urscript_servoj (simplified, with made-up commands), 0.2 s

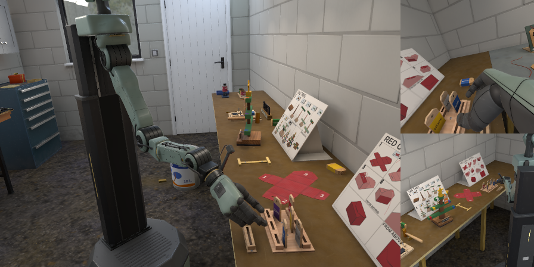R joints 6 31 67 5 -39 58, 886 -22 84, 57 52 -64, 67 -74 0, 29, tips 20 23 148, 20 89 150, 8 53 90, -13 48 80. Torso joints 595. Base. Camera 1334 -640 601, -71 63 -32, 68 73 -6
servoj([0.0997, 0.5449, 1.1749, 0.0860, -0.6838, 1.0116])
rq_move(192)
set_thumb([0.020, 0.023, 0.148])
set_index([0.020, 0.089, 0.150])
set_middle([0.008, 0.053, 0.090])
set_ring([-0.013, 0.048, 0.080])
set_torso([0.595])
set_base([0.000, 0.000, 0.0000])

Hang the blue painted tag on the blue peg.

servoj([0.1029, 0.6385, 0.9963, 0.0943, -0.6047, 0.9953])
set_thumb([0.019, 0.023, 0.149])
set_middle([0.007, 0.053, 0.089])
set_ring([-0.013, 0.049, 0.080])
